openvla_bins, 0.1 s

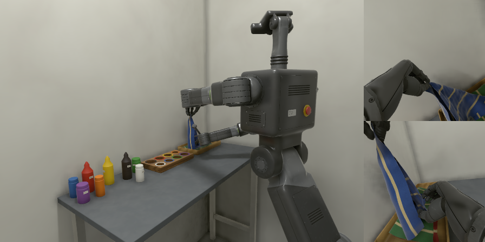R 113 141 1539, -43 44 78, 68 -41 61, 30, tips 15 24 124, 21 69 125, 4 69 125, -13 70 122, -28 71 109. L 65 -47 1529, -30 83 47, 63 54 -56, 0, tips 14 -40 124, 22 -51 126, 4 -49 124, -12 -50 121, -27 -49 109. Base. Camera 448, -3 -99 -16

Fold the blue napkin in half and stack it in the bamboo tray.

128 128 126 128 128 128 77 128 129 129 128 127 128 128 127 128 128 128 128 128 128 128 128 128 128 128 128 128 0 128 128 128 128 128 128 128 128 128 128 128 128 128 128 128 128 128 128
